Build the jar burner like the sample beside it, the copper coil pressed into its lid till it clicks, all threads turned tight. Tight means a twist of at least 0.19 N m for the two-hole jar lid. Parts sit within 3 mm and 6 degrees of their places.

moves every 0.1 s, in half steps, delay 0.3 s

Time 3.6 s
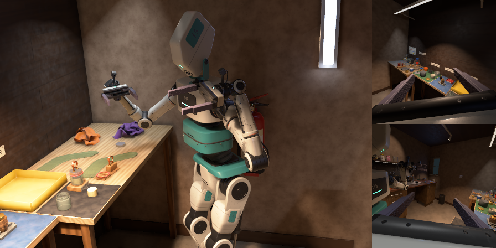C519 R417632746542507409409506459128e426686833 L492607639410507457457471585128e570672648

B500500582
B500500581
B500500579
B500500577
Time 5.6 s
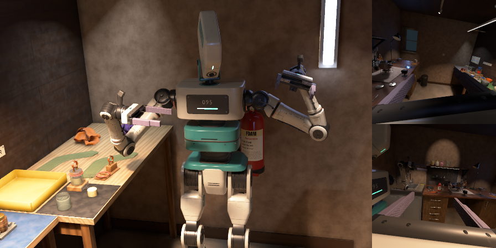C519 R472632674595507470469506405128e414687740 L600607657471507404408471526128e647672720

B544500500
B552500499
B558500499
B562500499
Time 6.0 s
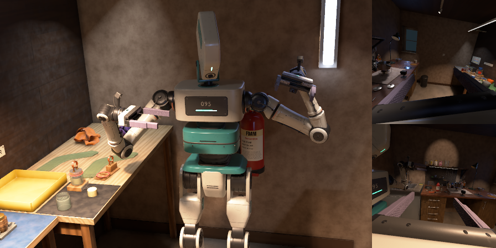C519 R468632662595507469469506405128e410686728 L597607644471507404408471526128e644672708

B564500500
B563500500
B559500499
B552500499
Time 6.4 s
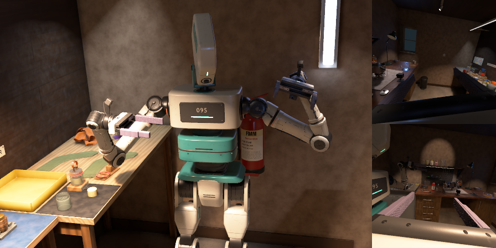C519 R462632636595507469469506405128e404686702 L591607618471507405408471526128e638672681

B544500499
B534500500
B522500500
B510500500
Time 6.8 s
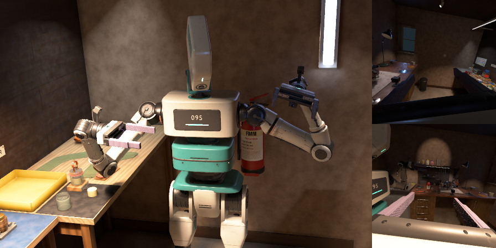C519 R456632613595507469469506405128e398686679 L585607594471507405408471526128e632672658

B502500496
B499500487
B499500475
B500500463
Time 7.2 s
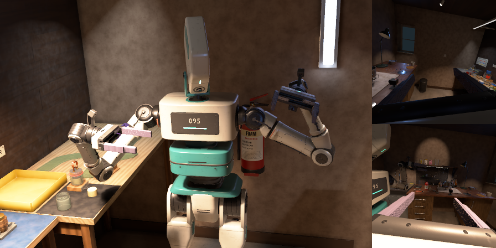C519 R454632607595507469468506405128e397686674 L583607588470507405408471526128e631672652

L497500500 B501500454
R498500501 L497500500 B501500445
R498500501 B500500437
B500500431
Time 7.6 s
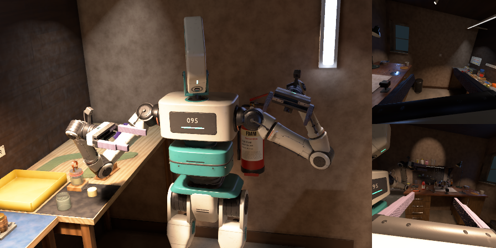C519 R445632614591507459459506409128e394686686 L571607582461507408411471536128e625672640

L498500501 B500500427
R500500500500502500500 B500500424
B500500422
B500500422
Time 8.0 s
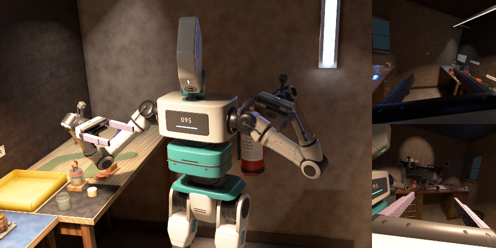C519 R427632629581507441441506420128e393686710 L544607572443507418420471553128e609672618

B500500424
B500500428
B500500433
B500500440
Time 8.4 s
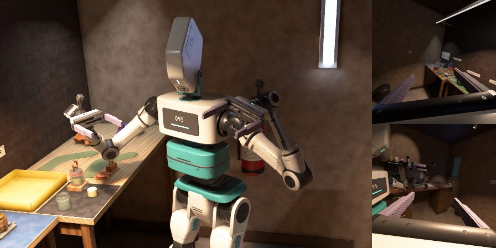C519 R412632651564507423423506436128e397687738 L512607568425507434435471570128e586672597

B500500448
R502500499500498500500 B500500457
L502500499 B500500467
B500500478
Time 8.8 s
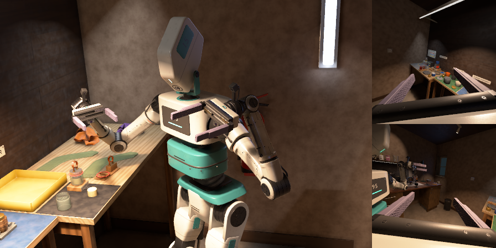C519 R403632670549507413413506452128e405687758 L486607570414507449449471581128e564672585

L504500499 B500500490
R500500497
hold
hold
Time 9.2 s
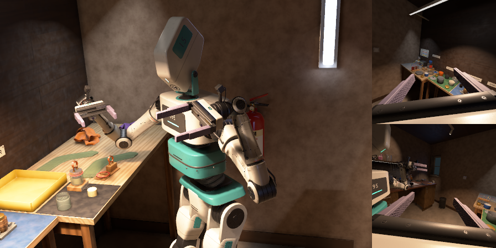C519 R401632678543507410410506458128e409687765 L477607572411507455455471585128e556672581

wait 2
R502502499
R504508492506500498500
R508516484515500496500
R512526476522502496500
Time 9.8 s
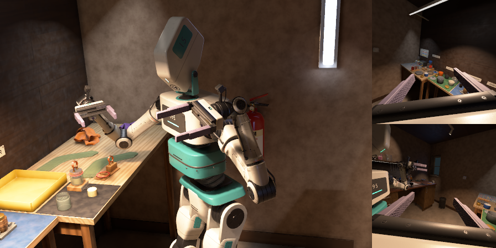C519 R401632677543507410410506457128e409687765 L477607572411507455455471585128e556672582

R514538469531504494500
R514550466538506494500
R514562466544510494500
R511574469548514493500
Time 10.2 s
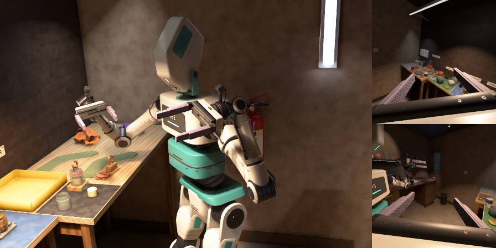C519 R403636673543517411410514459128e407683765 L477607572411507455455471585128e556672582

R506582472554520494500
R498588481555526496500e476452508
R488592494554534498500e478448514
R479594506553540500500e481450515
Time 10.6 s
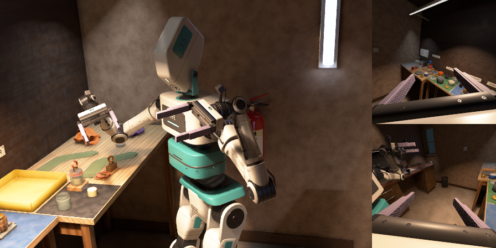C519 R406651666537544418408531475128e402676765 L477607572411507455455471585128e556672582

R469592516550544502500e483452513
R461588528545546506500e485450514
R454580538539550508500e490456520
R451570545533550510500e493458520
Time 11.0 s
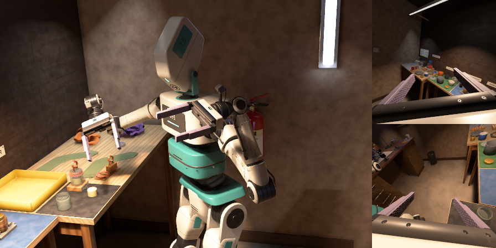C519 R403671665518574435407535514128e398665768 L477607572411507455455471585128e556672582

R451560548529548511500e493460518
R451550551524546512500e495460516
R453542551518542514500e498468514
R460532546513536513500e501476517
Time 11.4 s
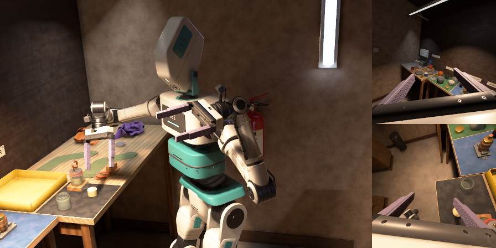C519 R393688674493590457419520554128e396656772 L477607572411507455455471585128e556672582

R468524540510530510500e500476513
R474518532506522508500e501480512
R481512525505516506500e501490504
R490506513502510503500e500496500
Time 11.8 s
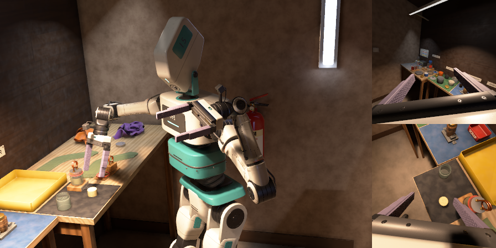C519 R383696684474593473438505578128e396649775 L477607572411507455455471585128e556672582

R495502504501504502500
hold
hold
R499514506500500500460
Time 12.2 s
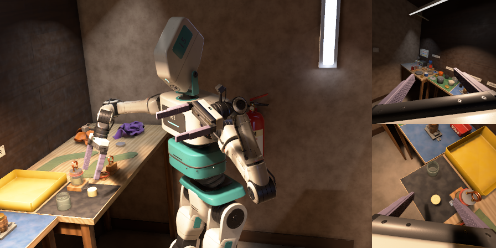C519 R380698688468592479446500584128e396648777 L477607572411507455455471585128e556672581

R496530511500500500460
R493540513500498500460
R491540515
R491534512500500500460
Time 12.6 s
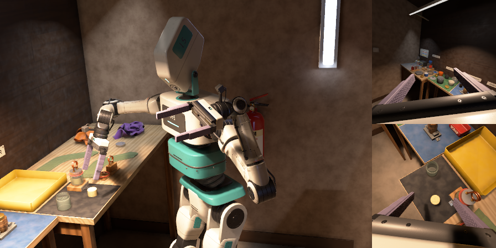C519 R379700689467592479446500584128e397649778 L477607572411507455455471585128e556672581

R495526509500500500465
R498516504
R498504501
hold
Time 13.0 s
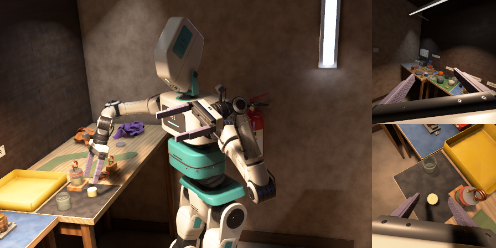C519 R378708692468592479446500584076e399652781 L477607572411507455455471585128e556672581

hold
hold
R502520493
R503542488
R503548490
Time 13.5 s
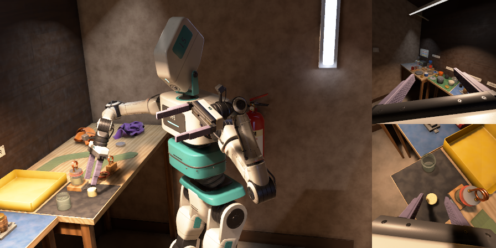C519 R377710692468592479446500584070e399652781 L477607572411507455455471585128e556672581

R500538497500502500500
R500522500
hold
hold
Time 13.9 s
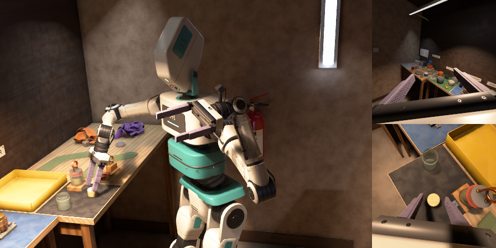C519 R378718691468592480446500584070e399656780 L477607572411507455455471585128e556672581

hold
R500500500500500500471
hold
hold
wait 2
